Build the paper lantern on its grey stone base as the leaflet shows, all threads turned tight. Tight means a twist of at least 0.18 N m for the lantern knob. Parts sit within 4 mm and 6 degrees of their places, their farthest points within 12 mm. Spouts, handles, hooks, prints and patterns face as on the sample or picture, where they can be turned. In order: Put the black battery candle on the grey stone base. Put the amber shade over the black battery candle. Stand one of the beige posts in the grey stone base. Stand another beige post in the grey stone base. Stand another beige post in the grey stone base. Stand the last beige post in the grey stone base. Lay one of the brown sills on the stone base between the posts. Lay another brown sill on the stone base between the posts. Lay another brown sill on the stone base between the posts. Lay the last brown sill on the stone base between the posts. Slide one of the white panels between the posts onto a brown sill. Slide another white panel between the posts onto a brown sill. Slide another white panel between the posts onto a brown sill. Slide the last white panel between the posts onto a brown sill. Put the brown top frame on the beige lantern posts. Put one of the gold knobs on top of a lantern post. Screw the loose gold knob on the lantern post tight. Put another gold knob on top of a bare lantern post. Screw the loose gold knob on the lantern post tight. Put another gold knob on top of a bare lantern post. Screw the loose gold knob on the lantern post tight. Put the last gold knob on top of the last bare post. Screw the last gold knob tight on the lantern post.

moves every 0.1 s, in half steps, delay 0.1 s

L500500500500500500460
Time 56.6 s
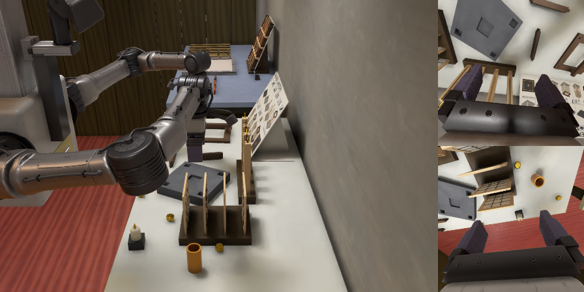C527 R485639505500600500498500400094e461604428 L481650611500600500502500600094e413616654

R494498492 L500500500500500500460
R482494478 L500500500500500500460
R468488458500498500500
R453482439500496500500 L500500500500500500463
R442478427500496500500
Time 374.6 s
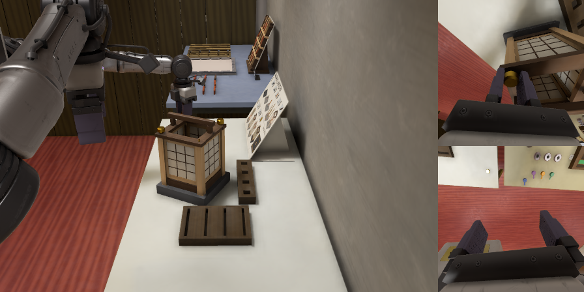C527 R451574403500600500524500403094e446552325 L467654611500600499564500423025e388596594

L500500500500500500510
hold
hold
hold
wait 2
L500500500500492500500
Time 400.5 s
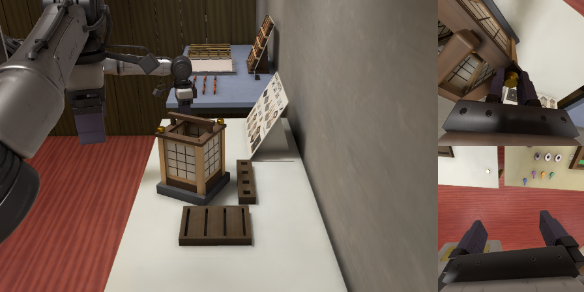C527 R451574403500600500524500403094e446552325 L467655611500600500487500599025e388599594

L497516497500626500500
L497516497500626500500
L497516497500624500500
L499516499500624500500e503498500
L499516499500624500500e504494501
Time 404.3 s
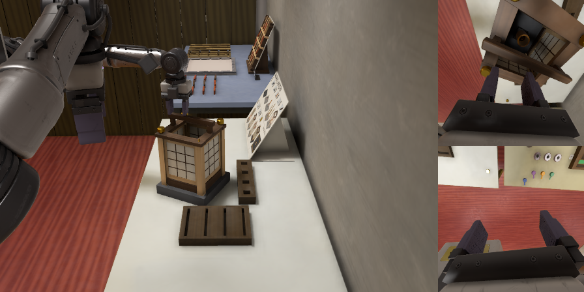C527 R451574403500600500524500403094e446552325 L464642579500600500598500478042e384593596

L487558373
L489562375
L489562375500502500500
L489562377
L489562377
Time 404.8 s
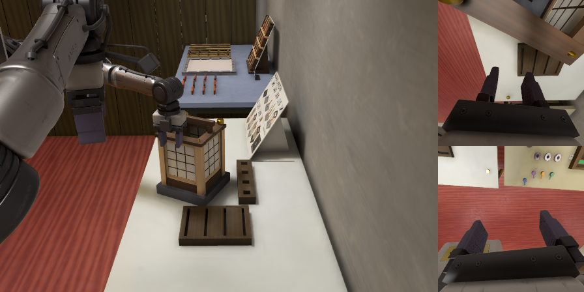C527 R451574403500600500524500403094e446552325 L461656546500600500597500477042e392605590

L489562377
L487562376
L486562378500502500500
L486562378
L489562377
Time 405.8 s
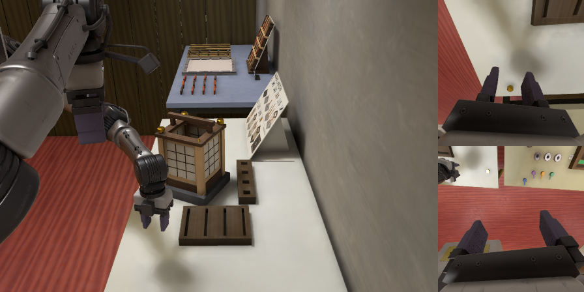C527 R451574403500600500524500403094e446552325 L455689483500600499597500475042e413638553

L488560382500502500500
L489556389
L490546406
L492536425
L496524451
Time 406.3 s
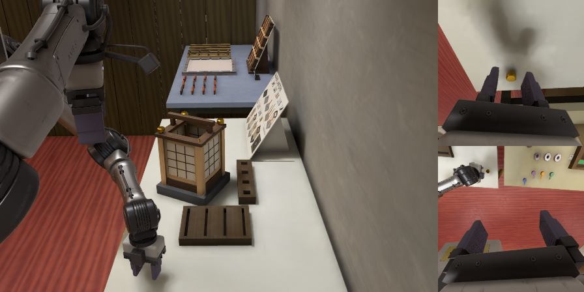C527 R451574403500600500524500403094e446552325 L452703453500600500597500474042e417648527

L497516470
L498508485
hold
hold
hold
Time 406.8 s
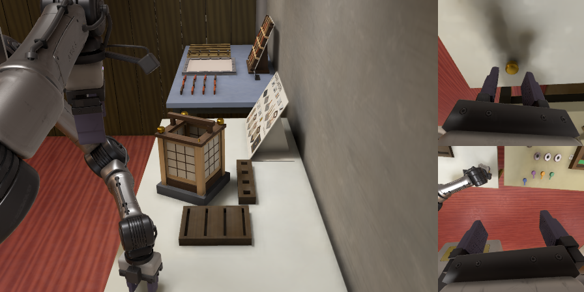C527 R451574403500600500524500403094e446552325 L451707446500600500597500474042e417649519

L501512501
L503526500500502500500
L501536499
L501536499500502500500
L500530500500502500500
L501522501
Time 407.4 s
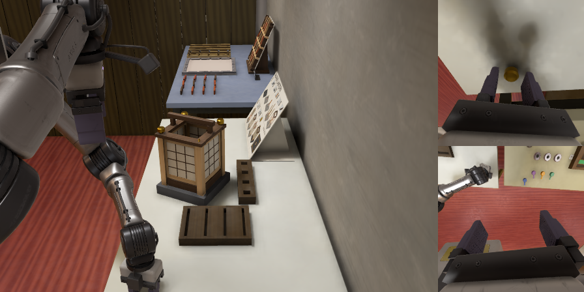C527 R451574403500600500524500403094e446552325 L451714445500600500596500473042e416650517

hold
hold
hold
L500500500500500500473
hold
hold
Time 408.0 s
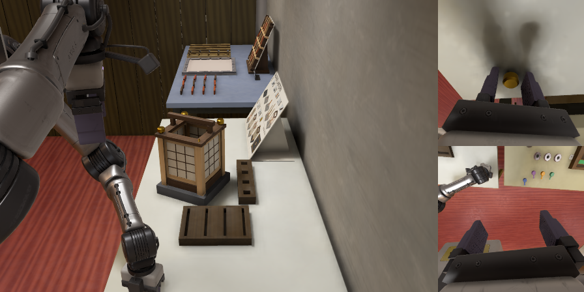C527 R451574403500600500524500403094e446552325 L451716446500600500596500472042e415651516

hold
hold
hold
L500496500
L499488499
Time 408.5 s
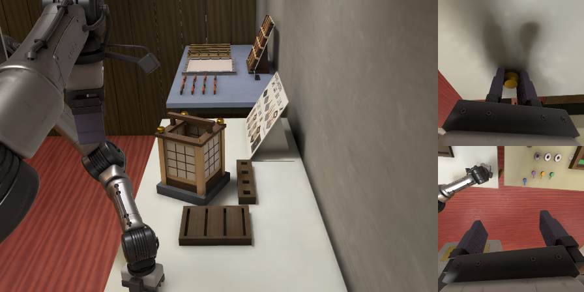C527 R451574403500600500524500403094e446552325 L451717446500600500596500472026e415651516

L500486500
hold
hold
hold
R500496500 L501496499e507492501
R500486500e500486500 L501484499e507480501
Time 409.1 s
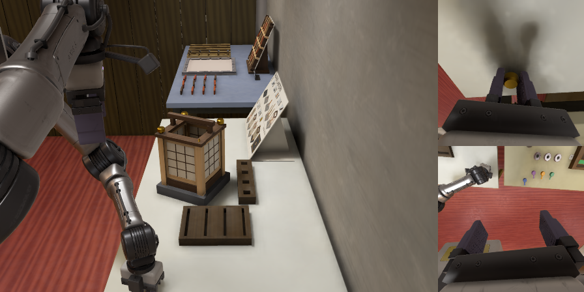C527 R451574403500600500524500403094e446552325 L451715446500600499596500472025e416650517

R500470500e500470500 L501468499e503466500
R500454500e500456500 L500454500e500456500
R500444500e500448503 L500444500e501452501
R500444500e500450503 L500444500e503452503
R500452500e500454500 L500452500e501456501
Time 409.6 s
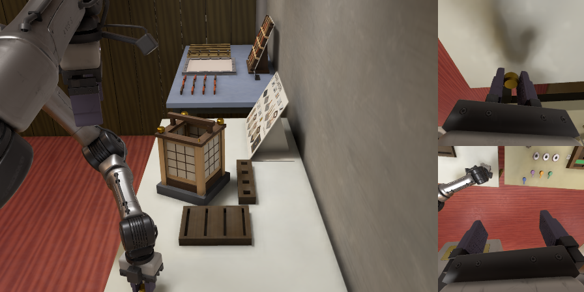C527 R450565403500600500524500403094e446544326 L451705445500600499596500472025e417642517

R500458500e500458500 L499458501e500458500
R500460500e500458500 L499460501e499458499
R500458500e500456500 L500458500e499456499
R500460500e499458499 L500460500e500456497
R500470500e500464497 L500470500e498460496
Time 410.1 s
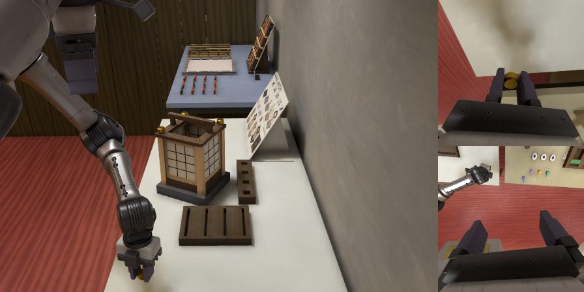C527 R451553403500600500524500403094e446532326 L451694445500600500596500472025e417630518

R500486500e500480497 L500484500e498476496
L500496500
hold
hold
hold
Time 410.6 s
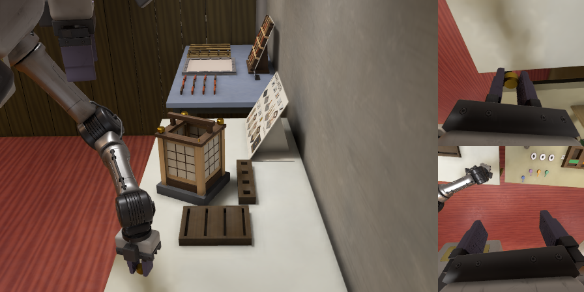C527 R450549403500600500524500403094e446527325 L451690445500600500596500472025e417625517

L505490518500488500500
L511480539500476500500
L518468570500458500500
L525458589500444500500
L532450609501432501500
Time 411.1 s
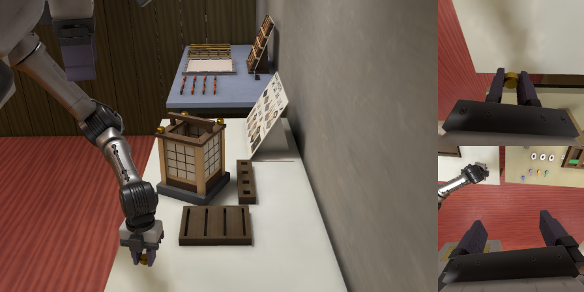C527 R450549403500600500524500403094e446527325 L453686453500600499599500488025e415625524

L534446619501426501500
L535444623500422500500
L534444624500422500500
L535442623500422500500
L535442623501422501500
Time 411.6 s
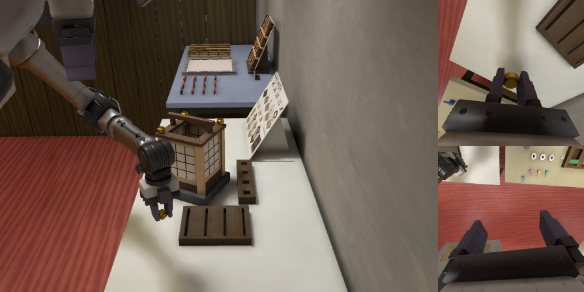C527 R450549403500600500524500403094e446527325 L462672483500600499586500552025e408622544

L535444623501422501500
L535444623500422500500
L535444623501422499500
L534444621501422501500
L534444621501422501500
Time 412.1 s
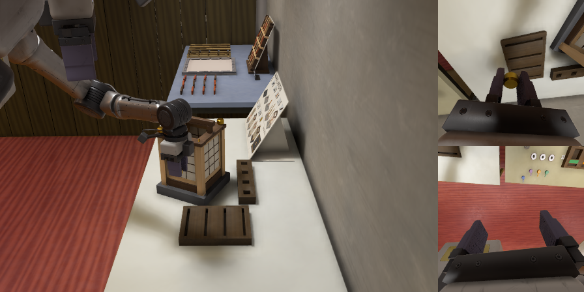C527 R450549403500600500524500403094e446527325 L471657515500600500532500595025e402617558

L535442623500424500500
L534444619501426499500
L532450612501430499500
L528468595500438500500
L521492578501450501500
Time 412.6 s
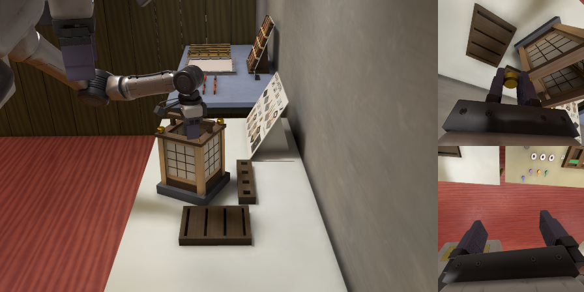C527 R450549403500600500524500403094e446527325 L479643545500600500465500594025e401611566

L514524556501464501500
L509544535501478499500
L505546515501490499500
L502534504
L501518501500500500500
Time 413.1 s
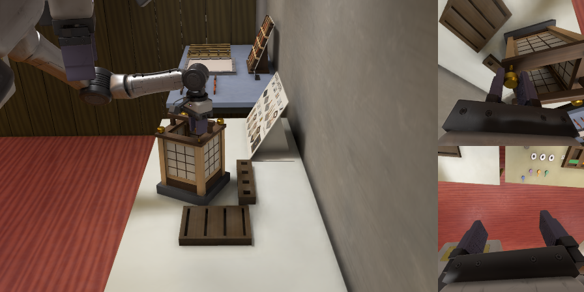C527 R450549403500600500524500403094e446527325 L483648559500600500439500579025e402610566

hold
hold
hold
L499502499
L497506497
L499510499
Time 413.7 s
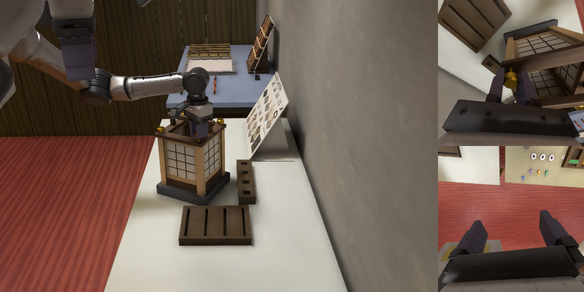C527 R450549403500600500524500403094e446527325 L483651559500600500439500579025e402611565

L499510499
L500508500
L500508500
L500510500
L500512500
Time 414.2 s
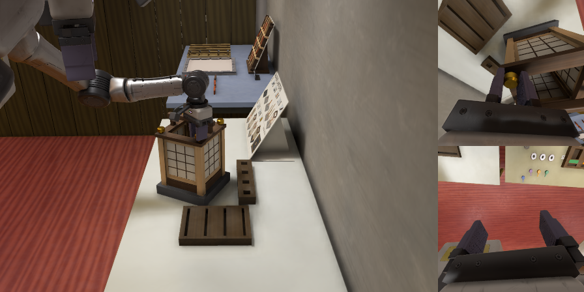C527 R450549403500600500524500403094e446527325 L483653559500600500439500579025e401612565

hold
L499500499
hold
hold
hold
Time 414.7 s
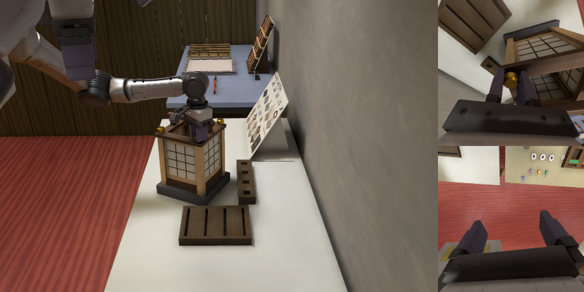C527 R451549403500600500524500403094e446527325 L483654559500600500439500579025e401612564

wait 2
L500502500500550500500
L500502500500598500500
L500502500500622500500
L499502501500624500500
L499502501500626500500
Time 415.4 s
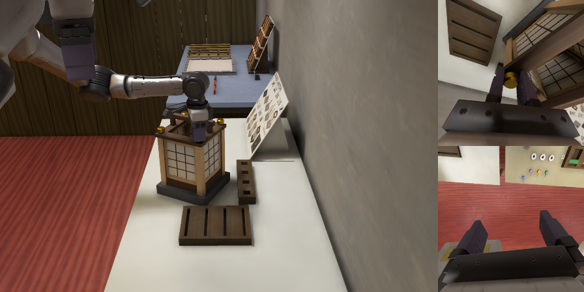C527 R451549403500600500524500403094e446527325 L483654559500600500490500599025e402608568

L500502500499624499500
L500502500500624500500
L500502500500624500500
L500502500499626501500
L501502501499626501500
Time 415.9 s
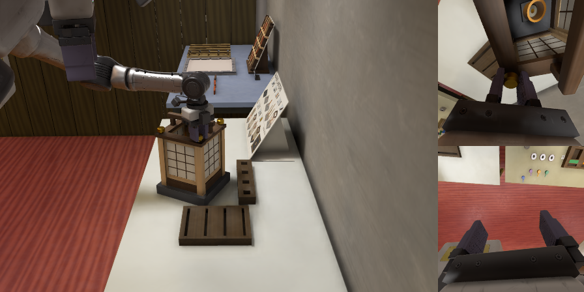C527 R451549403500600500524500403094e446527325 L483654559500600500585500553025e403601574

L500502500499626501500
L501502499500624500500
L501502499500624500500
L501502499499624501500
L501502499499626501500
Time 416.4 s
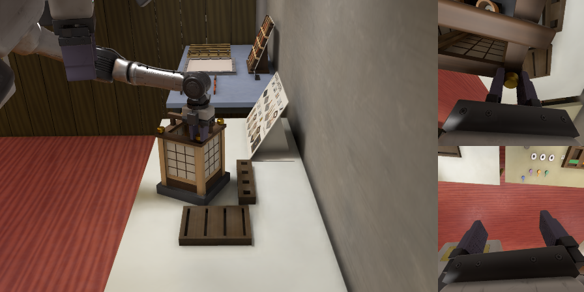C527 R450549403500600500524500403094e446527325 L483654559500600500585500448025e404596577

L501502499500618500500
L501502499500576500500
hold
hold
hold
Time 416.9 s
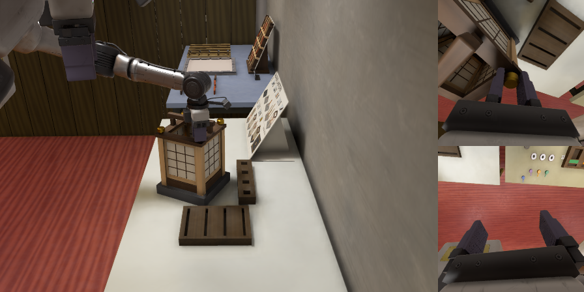C527 R450549403500600500524500403094e446527325 L483654559500600500523500403025e406592578

L500500500500500500500
hold
hold
hold
L500500500500500500510
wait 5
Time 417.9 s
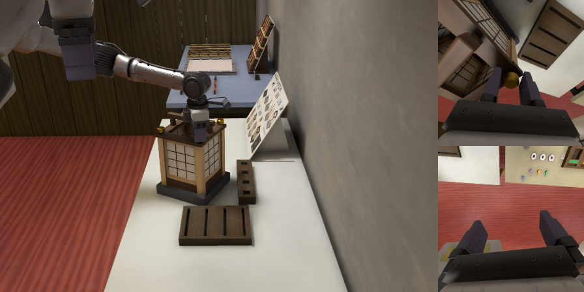C527 R450549403500600500524500403094e446527325 L483654559500600500523500403035e405592578

L501500499500482500500
L501500499500440500500
L499500499500402500500
L497500500500386500500
L499500499500384500500
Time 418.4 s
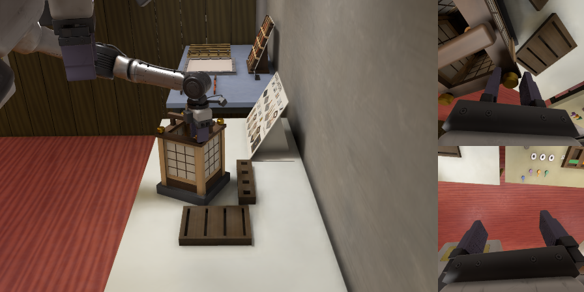C527 R451549403500600500524500403094e446527325 L483654559500600500557500418035e405594578

L501500499500384500500
L500498500500384500500
L499498501500384500500
L499498499500384500500
L500500497500384500500
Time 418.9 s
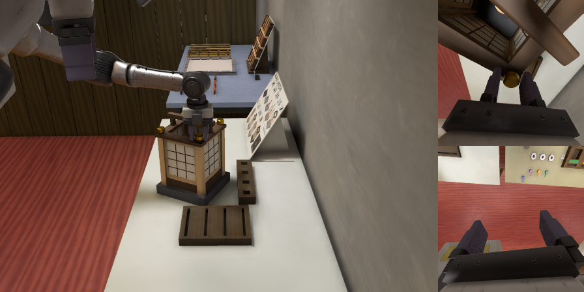C527 R450549403500600500524500403094e446527325 L483654559500600500600500507035e403599575

L500500500500386500500
L500500500500386500500
L500500500500384500500
L500500500500384500500
L500500500500384500500
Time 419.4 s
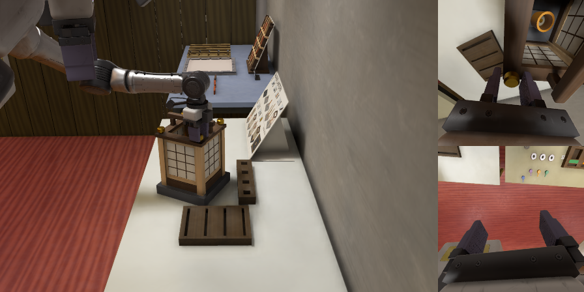C527 R450549403500600500524500403094e446527325 L483653559500600500545500589035e402605571

L500500500500384500500
L500500500500384500500
L500502500500384500500
L500500500500384500500e500524473
L500500500500384500500
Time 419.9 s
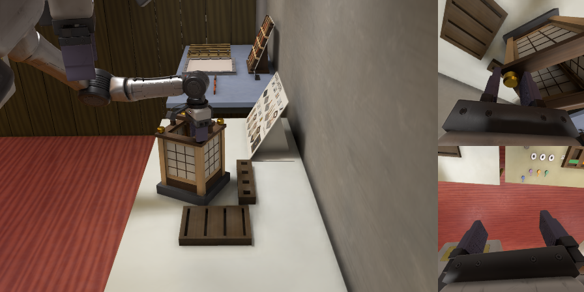C527 R450549403500600500524500403094e446527325 L483653559501600500446500584035e401612565

L500500500500384500500
L500502500500384500500
L500500497500384500500
L500500500501384501500
L500500500501386501500
